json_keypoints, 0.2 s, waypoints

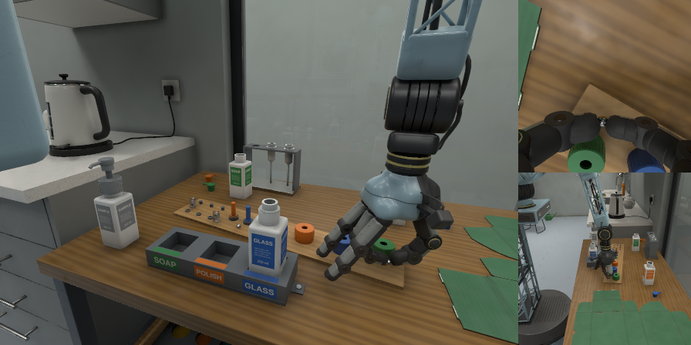R 576 -278 37, 1 0 -100, -34 94 0, 4, tips 0 -17 158, 30 108 170, 0 11 160, -30 110 169. Base. Camera 130 -193 339, 89 33 -32, 35 -94 0
{"arm": {"points": [574.8, -277.8, 157.4, 580.0, -289.4, 37.5, 571.7, -266.4, 37.4], "thumb": [0.0, -16.5, 158.0], "index": [30.3, 107.9, 170.3], "middle": [0.0, 11.2, 160.1], "ring": [-30.3, 109.7, 169.0]}, "base": [0.0, 0.0, 0.000]}

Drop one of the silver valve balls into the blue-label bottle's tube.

{"arm": {"points": [568.6, -263.0, 206.3, 572.9, -272.4, 86.3, 566.1, -253.6, 86.3], "thumb": [0.0, -13.8, 155.9], "index": [30.3, 111.0, 168.2], "middle": [0.0, 6.8, 156.9], "ring": [-30.3, 108.4, 169.9]}, "base": [0.2, 0.0, 0.000]}
